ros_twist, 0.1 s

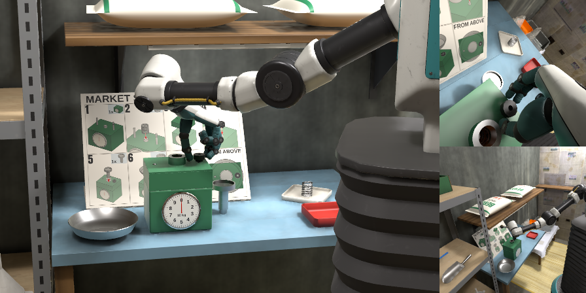R 519 -423 170, 0 0 -100, -70 -72 0, 32, tips 15 23 124, 23 70 126, 6 70 125, -10 41 66, -22 39 60. Base. Camera 62 1148 620, 24 -94 -26, -97 -25 1

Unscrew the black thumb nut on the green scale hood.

twist: {linear: {x: -0.002, y: -0.001, z: 0.003}, angular: {x: -0.01, y: 0.00, z: 0.03}}
gripper: {position: 0.029}
thumb: {thumb_x: 0.000, thumb_y: 0.055, thumb_z: 0.000}
index: {index_x: 0.000, index_y: -0.030, index_z: 0.000}
middle: {middle_x: 0.002, middle_y: -0.060, middle_z: -0.008}
ring: {ring_x: 0.000, ring_y: 0.000, ring_z: 0.000}
little: {little_x: 0.000, little_y: 0.000, little_z: 0.000}
cmd_vel: {linear: {x: 0.000, y: 0.000}, angular: {z: 0.00}}
